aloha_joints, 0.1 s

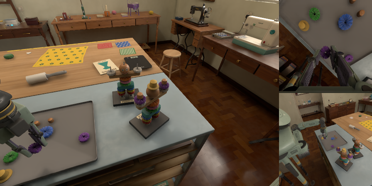R joints -89 107 70 121 65 97 -77, 570 149 951, 0 0 -100, 64 -77 0, 30. Torso joints 598. Base. Camera 231 -41 1338, 67 -37 -64, -48 -88 0
[-1.545, 1.871, 1.216, 2.116, 1.133, 1.699, -1.346, 0.25, 0.598, 0.000, 0.000, 0.000]

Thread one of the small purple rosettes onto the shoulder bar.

[-1.440, 1.954, 1.160, 2.108, 1.028, 1.693, -1.477, 0.20, 0.598, 0.000, 0.000, 0.000]
